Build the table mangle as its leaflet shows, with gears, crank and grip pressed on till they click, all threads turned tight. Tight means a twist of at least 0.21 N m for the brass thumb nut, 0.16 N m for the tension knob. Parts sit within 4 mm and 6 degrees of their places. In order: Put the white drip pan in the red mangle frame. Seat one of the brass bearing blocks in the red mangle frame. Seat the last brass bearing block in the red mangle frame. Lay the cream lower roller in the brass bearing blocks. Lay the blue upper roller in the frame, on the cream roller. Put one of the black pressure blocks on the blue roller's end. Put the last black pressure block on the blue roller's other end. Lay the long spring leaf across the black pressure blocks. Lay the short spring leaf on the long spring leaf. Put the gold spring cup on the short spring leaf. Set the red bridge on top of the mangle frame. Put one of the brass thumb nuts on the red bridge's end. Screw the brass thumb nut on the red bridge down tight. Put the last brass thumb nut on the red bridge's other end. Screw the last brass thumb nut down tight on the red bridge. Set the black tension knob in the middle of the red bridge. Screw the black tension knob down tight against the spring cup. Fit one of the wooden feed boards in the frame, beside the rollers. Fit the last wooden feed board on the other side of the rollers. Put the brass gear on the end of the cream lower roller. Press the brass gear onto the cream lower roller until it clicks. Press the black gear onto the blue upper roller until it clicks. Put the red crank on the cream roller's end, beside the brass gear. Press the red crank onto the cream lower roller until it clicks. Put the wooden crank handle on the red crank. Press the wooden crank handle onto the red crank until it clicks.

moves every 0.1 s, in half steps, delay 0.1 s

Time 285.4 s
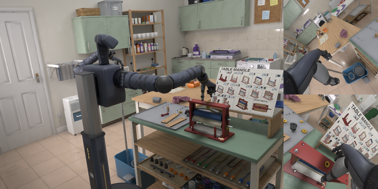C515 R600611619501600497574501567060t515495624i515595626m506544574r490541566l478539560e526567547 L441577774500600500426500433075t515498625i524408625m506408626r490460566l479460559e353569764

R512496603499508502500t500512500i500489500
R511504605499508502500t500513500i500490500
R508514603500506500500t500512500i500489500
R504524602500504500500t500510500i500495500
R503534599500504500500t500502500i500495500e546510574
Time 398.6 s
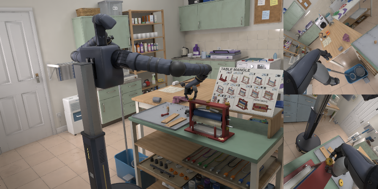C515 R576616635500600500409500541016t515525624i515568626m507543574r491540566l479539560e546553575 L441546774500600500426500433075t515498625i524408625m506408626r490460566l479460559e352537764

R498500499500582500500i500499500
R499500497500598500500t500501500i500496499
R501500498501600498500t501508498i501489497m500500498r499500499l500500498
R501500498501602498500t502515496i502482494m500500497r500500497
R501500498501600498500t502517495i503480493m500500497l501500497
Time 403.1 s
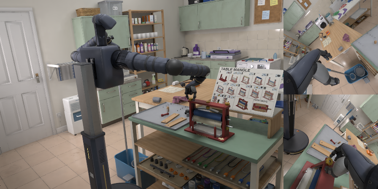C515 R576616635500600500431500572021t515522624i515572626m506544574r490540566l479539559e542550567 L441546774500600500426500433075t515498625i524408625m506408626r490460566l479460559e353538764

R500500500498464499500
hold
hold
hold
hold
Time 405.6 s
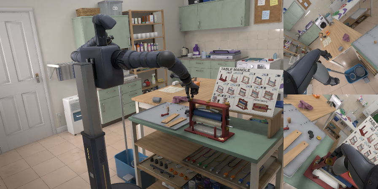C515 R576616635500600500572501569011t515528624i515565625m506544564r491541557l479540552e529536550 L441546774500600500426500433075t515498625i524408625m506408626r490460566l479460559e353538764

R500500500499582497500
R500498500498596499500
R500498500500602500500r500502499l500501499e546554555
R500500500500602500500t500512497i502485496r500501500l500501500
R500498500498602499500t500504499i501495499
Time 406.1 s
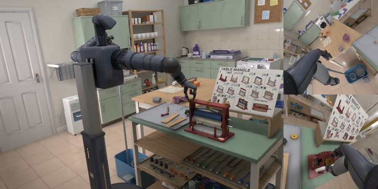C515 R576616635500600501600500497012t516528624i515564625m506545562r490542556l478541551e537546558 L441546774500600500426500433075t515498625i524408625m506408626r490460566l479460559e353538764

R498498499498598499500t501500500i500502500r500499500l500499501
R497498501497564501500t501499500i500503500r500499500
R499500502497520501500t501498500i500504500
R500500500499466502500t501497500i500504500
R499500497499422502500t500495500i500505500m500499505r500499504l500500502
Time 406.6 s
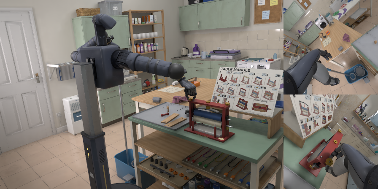C515 R576616635500600500578499437016t516525624i515568626m506545562r490542556l478541552e544556572 L441546774500600500426500433075t515498625i524408625m506408626r490460566l479460559e352538764

R497500497500402500500t499497500i500503500m500498507l501499503
R497500497500400500500m500499508r500499507
R498500499499400502500m500500506l501498503
R499500502501400503500m500500505r500500504l501498503
R499500502502408501500m500500502r500500502
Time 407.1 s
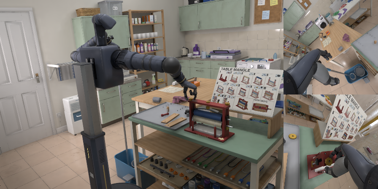C515 R576616635500600499599500514021t515521624i515572626m506544571r490540563l479539555e535543556 L440546774500600500426500433075t515498625i524408625m506408626r490460566l479460559e352538764

R498500499502420501500m500500502r500500502l500500502
R499500497502428501500
R501500498502436501500
R502500501502442501500l500501501
R502500501502444501500
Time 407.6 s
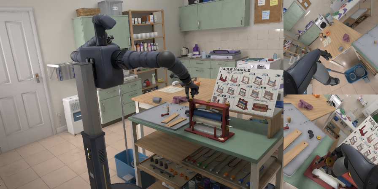C515 R576616635500600499565501576021t515521624i515572626m507543574r490540566l479538558e529536550 L441546774500600500426500433075t515498625i524408625m506408626r490460566l479460559e352538764

R502500501502444501500
R500500500500442500500l500500501
R498500499500440500500
R499500502502434501500
R499500502502422501500
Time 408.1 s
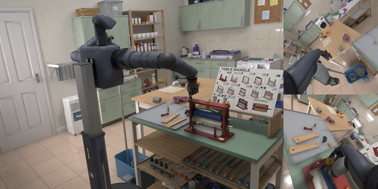C515 R576616635500600499517501599021t515521624i515572626m507543574r490540566l478539560e531538552 L441546774500600500426500433075t515498625i524408625m506408626r490460566l479460559e352538764

R499498502500422500500
R500500500500452500500
hold
hold
R498498499500500500500
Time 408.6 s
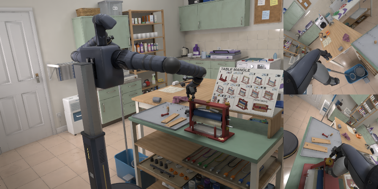C515 R576616635500600500468500595021t515521624i515572626m507543574r490540566l478539560e536545558 L441546774500600500426500433075t515498625i524408625m506408626r490460566l479460559e352538764

hold
hold
R502500501500494500500t500505500i500494500
R500500500500488500500
R500500500500494500500t500505500i500494500
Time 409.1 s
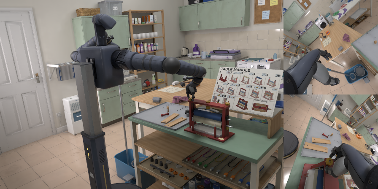C515 R576616635500600500467500594020t515522624i515571626m507543574r490540566l478539560e536545558 L441546774500600500426500433075t515498625i524408625m506408626r490460566l479460559e352538764

R500500500500504500500t500504500i500494500
Rt500504500i500498500
Rt500501500i500497499
Rt502518495i503479493m500500499r500500499l501500499
Rt504535485i507462482m500500497r500500497l501500497
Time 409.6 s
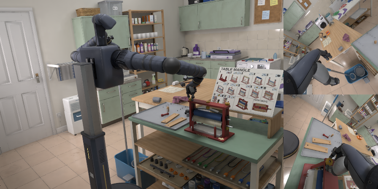C515 R576616635500600500466500594012t515527625i515566626m507543574r490540566l478539560e537545558 L441546774500600500426500433075t515498625i524408625m506408626r490460566l479460559e352538764

Rt507546474i511453471
Ri510454471m500500497r500500497l501500497
Rt507546474i511453470m500500497r500500497l501500497
Rt506544475m500500497r500500497
R497498501498518499500m500500497r500500497l500500498
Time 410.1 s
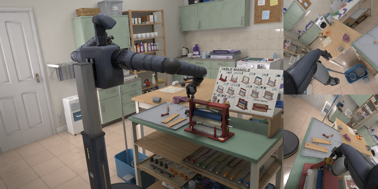C515 R576616635500600500466500594008t516532623i515566625m507544569r490540561l480539555e537545558 L441546774500600500426500433075t515498625i524408625m506408626r490460566l479460559e352538764

R498500504498550499500i511450469m500500497r500500497l500500498
R499500502500572500500
R497500501500576500500i511451470m500500497r500501498l500501498
R499500502498572499500
R501500503500564500500
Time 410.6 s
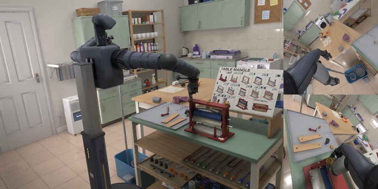C515 R576616635500600499517501599008t514532623i515567625m507544565r491540558l479540552e532539553 L440546774500600500426500433075t515498625i524408625m506408626r490460566l479460559e352538764

R502500501501558498500m500501498r499501499l500501499
R502500501500556500500e491498492 Le500498500
R502500501500556500500
R502500501498556499500r500501499l500501500
R504498502498554499500
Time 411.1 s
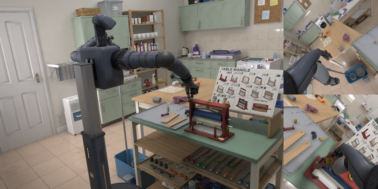C515 R576616635500600500565500576009t514532623i515567625m507545563r490541557l478541551e529536550 L440546774500600500426500433075t515498625i524408625m506408626r490460566l479460559e352537764

R504498502500548500500
R504498502501544498500
R504498500498542499500
R504498500498542499500
R504498500498542499500
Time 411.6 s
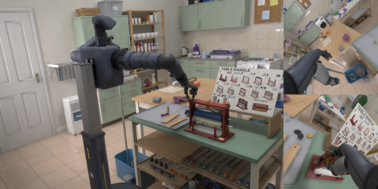C515 R575616635500600500590500543009t514532623i515566625m507545563r490542556l478542551e531538552 L440546774500600500426500433075t515498625i524408625m506408626r490460566l479460559e352537764

R504498500500540500500
R504498500500540500500
R505498498498542499500
R505498498497542501500e523520527
R505498498497542501500t512542476r500501499 Le499500502
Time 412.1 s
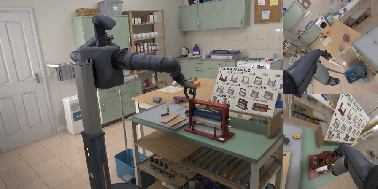C515 R575616635501600501600499507008t511532623i516566625m507545563r490542556l478542551e535544556 L440546774500600500426500433075t515498625i524408625m506408626r490460566l479460559e352537764

R506498496498542499500
R504498495498542499500
R504498495497542501500
R504498495499542502500t514543475
R504498495499544502500
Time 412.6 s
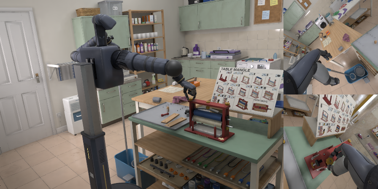C515 R576616636501600500596500471008t509532623i516566625m507545563r490543556l478542551e540550563 L441546774500600500426500433075t515498625i524408625m506408626r490460566l479460559e352537764

R502498494497536501500
R502498494497520501500t518543475
hold
hold
Rt518537482i507458478
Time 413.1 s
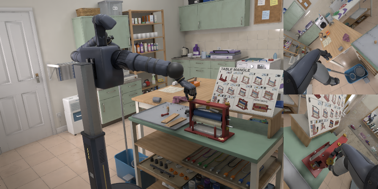C515 R576616636501600501588500453008t507532623i517566625m507545563r490543556l478542551e542554568 L441546774500600500426500433075t515498625i524408625m506408626r490460566l479460559e352537764

Rt507515496i501483495
Rt499500500i500501500
Rt500499499i500503500
Rt501499499i500505500
Rt501498499i500504500
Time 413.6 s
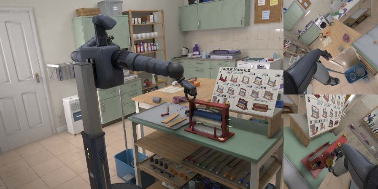C515 R576616635501600500588500453012t506529623i517567625m507545563r490543556l478542551e542554568 L441546774500600500426500433075t515498625i524408625m506408626r490460566l479460559e352537764

Rt504491501i499507500m500499505r500499502l500500502
Rt507492501i499504500m500499506r500498506l500499503
R500500500t507495501i499500500m499500507r500499504l501497504
Rt505499501i499498500m499500506r500499506l501498505
Rt502501501m500500505r500499505l500500503
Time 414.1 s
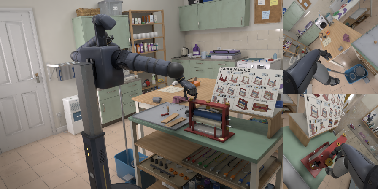C515 R576616635500600500588500452022t513521624i516572625m506544570r490541560l479540555e542554568 L441546774500600500426500433075t515498625i524408625m506408626r490460566l479460559e352537764

Rm500500502r500499505l500500503
Rt501501500m500500502r500500502
Rr500500501
Rl500500501
R500500500500498500500
R500500500500478500500
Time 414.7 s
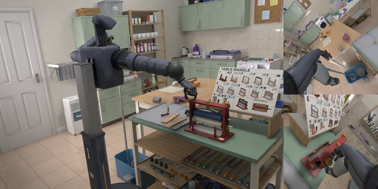C515 R576616635500600500588500452020t515522624i515572625m506543574r490540566l478539559e542554568 L441546774500600500426500433075t515498625i524408625m506408626r490460566l479460559e352537764

R500500500500454500500
R499500497500442500500
R499500497500442500500
R498498499500460500500
R500498500
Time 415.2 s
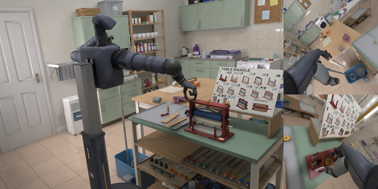C515 R576616635500600499600500493020t515522624i515572625m506543574r490540566l478539559e538548560 L441546774500600500426500433075t515498625i524408625m506408626r490460566l479460559e352537764

hold
hold
R500500500500498500500t500502500i500497500
R499500497500494500500t500504500i500496500
R499500497502498501500i500496500
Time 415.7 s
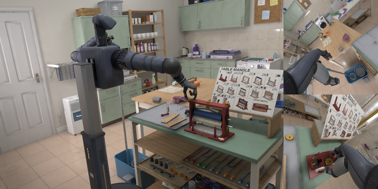C515 R576616635500600499600500497019t515523624i515571625m506543574r490540566l478539559e537546559 L441546774500600500426500433075t515498625i524408625m506408626r490460566l479460559e352537764

R500500500502504501500t500504500i500496500
R501500503500506500500t500503500i500496500
Rt500503500i500496500
Rt500499500i500499500
Rt502518495i502482494m500500499r500500499l501500499
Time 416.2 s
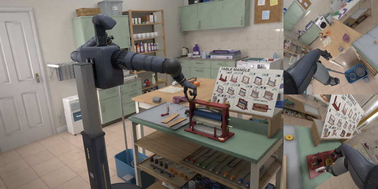C515 R576616635500600500600500496013t515527624i516566626m506543574r490540566l478539559e537547559 L441546774500600500426500433075t515498625i524408625m506408626r490460566l479460559e352537764

Rt505536485i506466484m500500497r500500497l501500497
Rt507547474i509456473
R500498500500502500500m500500497r500500497
R500498500500514500500t507546474i510457473m500500497r500500497l501500498
R500498500500528500500i509456473m500500497l501501498
R503498499500536500500m500500497r500500497l500501498e519512528
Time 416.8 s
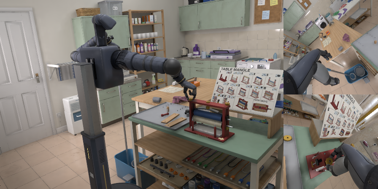C515 R576616635500600500599500489009t514530623i515565625m506544569r491540561l479539555e538547560 L440546774500600500426500433075t515498625i524408625m506408626r490460566l479460559e352537764

R503498499500538500500t508544475m500500497r500500497l500500498
R501498498498538499500
R502498496498538499500t512544475m500500497r499501498l500501498
R502498496500538500500
R500498496500536500500t517544475i508456473m500501498
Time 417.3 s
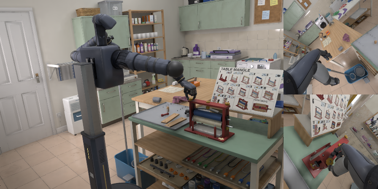C515 R576616636500600500590500456008t507531623i517564625m506544565r490540558l479541552e542552567 L441546774500600500426500433075t515498625i524408625m506408626r490460566l479460559e352537763

R498498495500522500500m500501498r500501499l500501499
hold
Rt521544475r500501499
R498498495497502501500
Rt522545474i507457474r500502499
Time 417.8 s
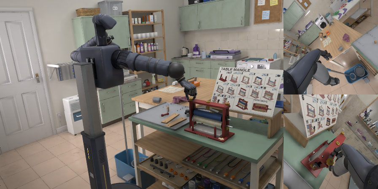C515 R576616636501600500584500445008t505532622i518564624m506545563r490542557l478542551e544554571 L441546774500600500426500433075t515498625i524408625m506408626r490460566l479460559e352537763

hold
R499500497500500500500t523545473i508457474
hold
hold
Rt523545473i508457475
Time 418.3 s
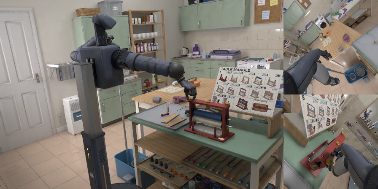C515 R576616636501600500584499445008t506531623i517564624m506545563r490543556l478542551e544555571 L441546774500600500426500433075t515498625i524408625m506408626r490460566l479460559e352537763

R500500500500500500500
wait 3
Rt522545474i508458476
Rt512523492i502478492
Rt500499500i500500501
Rt500499500i500502500
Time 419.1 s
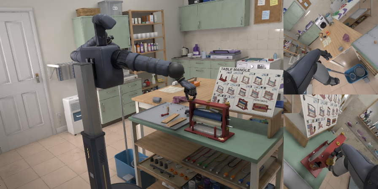C515 R576616636501600500584499446009t507531623i517564625m506545563r490543556l478542551e544554571 L441546774500600500426500433075t515498625i524408625m506408626r490460566l479460559e352537763

Rt501498500i500503500
Rt502497500i500503500
Rt504491500i499507500m500499503r500498502l500499502
Rt507492501i499507500m500499507r500499504l501498503
Rt506496501m500498507r500497504l501498506
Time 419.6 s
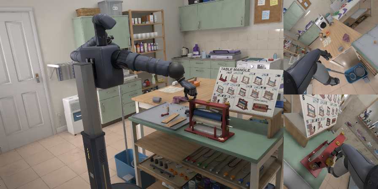C515 R576616636501600500584499446017t507525623i517569625m506544563r490543556l478542551e544555571 L441546774500600500426500433075t515498625i524408625m506408626r490460566l479460559e352537763

Rt505500501i499500500m500500506r500499505
Ri499497500m500500505r500500504l500500503
Rr500500504l500500502
Ri500499500r500500502l500500502
Rr500500502
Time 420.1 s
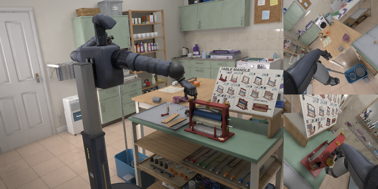C515 R576616636501600500584499445021t514521624i515572625m506543573r490541563l479540558e544555571 L441546774500600500426500433075t515498625i524408625m506408626r490460566l479460559e352537763

Rr500500502
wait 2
R501500498500496500500
R500498496499474502500
R498498495499450502500
R498498495500438500500
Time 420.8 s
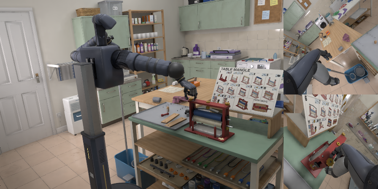C515 R576616636500600499588499452021t514521624i515572625m506543574r490540566l479540559e543553569 L441546774500600500426500433075t515498625i524408625m506408626r490460566l479460559e352537763

R497498497500442500500
R498498499502464501500
hold
hold
hold
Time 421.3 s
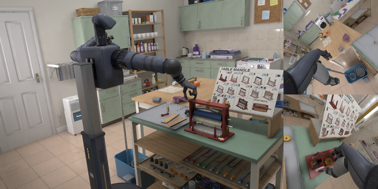C515 R576616635500600500599500489021t514521624i515572625m506543574r490540566l479540559e538547560 L440546774500600500426500433075t515498625i524408625m506408626r490460566l479460559e352537763

R500500500500498500500t501504500i500496500
R501500498500496500500
Rt501504500
R501500498500504500500t500504500i499496500
R500500500
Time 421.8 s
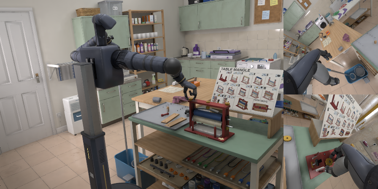C515 R576616635500600500600500491016t515525624i516569625m506543574r490540566l479540559e538547560 L441546774500600500426500433075t515498625i524408625m506408626r490460566l479460559e352537763

Rt500504500i500496500
Rt500498500i501495500
Rt500501500i500499500
Rt502519494i503482494m500500499r500500498l500500499
Rt504538484i506465483m500500497r500500497l500500497
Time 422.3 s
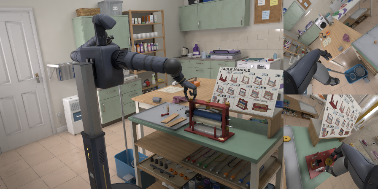C515 R576616635500600500599500489013t515526624i515565626m506543573r490540566l479540559e538547560 L441546774500600500426500433075t515498625i524408625m506408626r490460566l479460559e352537763

R499500502500502500500t506547474i509456472
R499500502500516500500t506546475i509457473m500500497r500500497
R500498500500530500500i509456472m500500497r500500497l501501498
R502498501500536500500m500500497l501501498
R501498498498536499500t509544475m500500497r500500497l501501498
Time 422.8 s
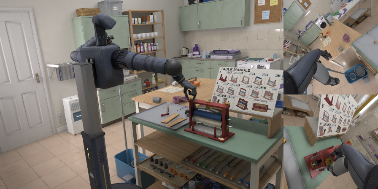C515 R576616635500600500597500475009t512530623i516564625m507543569r490540561l479540555e539549563 L441546774500600500426500433075t515498625i524408625m506408626r490460566l479460559e352537763

R501498498498536499500
R499498497500538500500t513544476m500500497r500500497l500500498
R499498497500538500500
R500498496500534500500t517544476m500501497r499501498l500500498
R497498497500522500500
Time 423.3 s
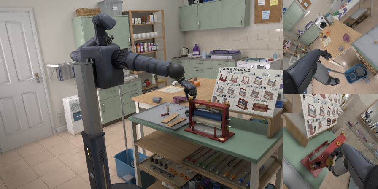C515 R576616636500600500583500444007t505531622i517563624m507543565r491540558l479541553e543555570 L441546774500600500426500433075t515498625i524408625m506408626r490460566l479460559e352537763

Rt521545475i508457474l500501499
Ri508458475m500501499r500501499
hold
R498498499500500500500t523545474r500501499
hold
R497498497
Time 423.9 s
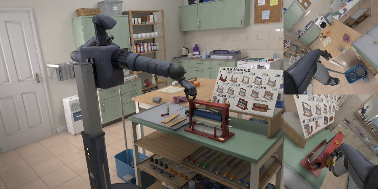C515 R577616636501600500579499439008t504531622i517563624m507545563r490542556l478542551e544556572 L441546774500600500426500433075t515498625i524408625m506408626r490460566l479460559e352537763

Rt524545473r500501499
Rt521541479i507462480
Rt510518495i501483494
Rt499500500i500501500r500499500
Rt500498500i500502500
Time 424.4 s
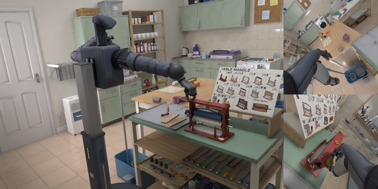C515 R577616636501600500580499440009t504530623i517563625m507545563r490543556l478542551e544556572 L441546774500600500426500433075t515498625i524408625m506408626r490460566l479460559e352537763

Rt500498500i500503500
Rt501497500i500503500
Rt505491500i499507500m500499504r500498502l500498502
Rt508493501i499509500m500499506r500499506l501497503
Rt508496501i499505500m500500506r500499505l500498505
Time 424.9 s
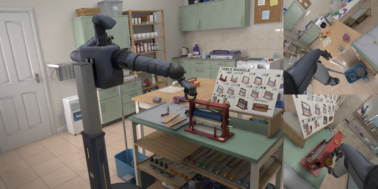C515 R576616635501600500579500439020t507523623i516571625m507544565r490541557l478540552e544556572 L441546774500600500426500433075t515498625i524408625m506408626r490460566l479460559e352537763

Rt506500501i499500500m500500506
Ri499497501m500500505r500500502l500500503
Rt502501501m500499504r500500502
Rr500500502l501500502
Rr500500502
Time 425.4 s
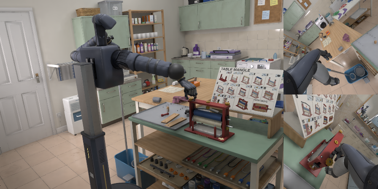C515 R576616635501600500579500439021t514522624i515572626m507543573r490540563l479539558e544556572 L441546774500600500426500433075t515498625i524408625m506408626r490460566l479460559e352537763

Rm500500501r500500502l500500502
R500500500500498500500r500500502
R500500500499478502500l500500501
R499500497499448502500
R498498495500432500500
R498498495500430500500
R499500497500452500500
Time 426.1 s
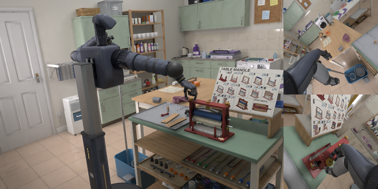C515 R576616635500600500594500467021t514522625i515572626m507543574r490540566l479539560e541551565 L441546774500600500426500433075t515498625i524408625m506408626r490460566l479460559e352537763

hold
hold
R501500503500500500500
Rt501503500i500496500
R498498499500498500500t501506500i500493500
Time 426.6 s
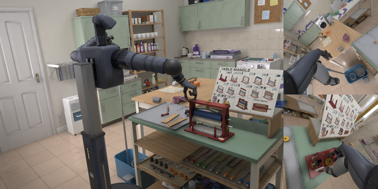C515 R576616635500600499599500487021t514522625i515572626m507543574r490540566l479539560e538548561 L441546774500600500426500433075t515498625i524408625m506408626r490460566l479460559e352537763

R499500497500494500500
R501500498500498500500t500505500i500493500
R500500500500504500500t499500500
Rt501515496i503484495m500500499r500500499l500500499
Rt503534486i506467484m500500497r500500497l501500497
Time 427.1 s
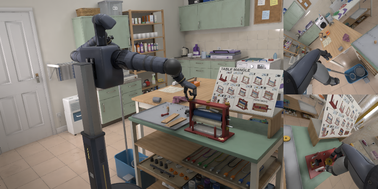C515 R576616635500600499599500488013t515526625i515566626m507543574r490540566l479539560e538548560 L441546774500600500426500433075t515498625i524408625m506408626r490460566l479460559e352537763

Rt507548473i510455471
Rm500500497r500500497l501501497
Rt507548473i510455471m500500497r500500497l501500497
Rt507546474i510453471m500500497l500500498
R503498499500502500500m500500497r500500497l500500498
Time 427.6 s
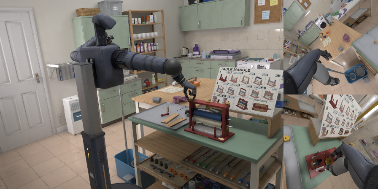C515 R576616635500600499599500488009t515531624i515565625m507543570r490540562l479539556e538548561 L440546774500600500426500433075t515498625i524408625m506408626r490460566l479460559e352537763

R503498499500514500500
R504498500500528500500t507544475i511452470m500500497r500501497l500501498
R504498500500534500500
R503498499501538498500m500500497l500501498
R502498496501538498500t511545475r499501499
